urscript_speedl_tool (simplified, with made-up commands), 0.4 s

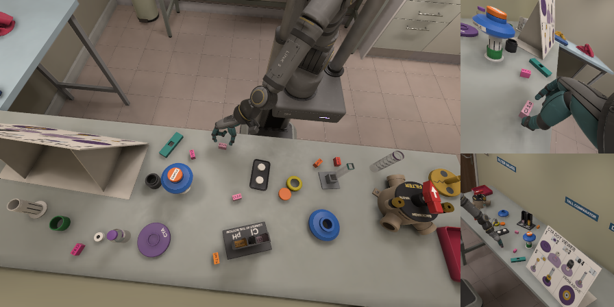R -7 646 345, -7 94 -33, -98 0 21, 27, tips 12 12 105, 12 67 105, 5 36 62. Base. Camera 680, 3 91 42, 100 -3 0

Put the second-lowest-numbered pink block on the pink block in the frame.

speedl(in_tool([0.005, 0.001, 0.017, 0.01, -0.01, -0.01]), a=5)
rq_move(169)
set_thumb([0.000, 0.000, 0.000])
set_index([0.000, 0.000, 0.000])
set_middle([0.000, 0.000, 0.000])
set_base([0.000, 0.000, 0.000])
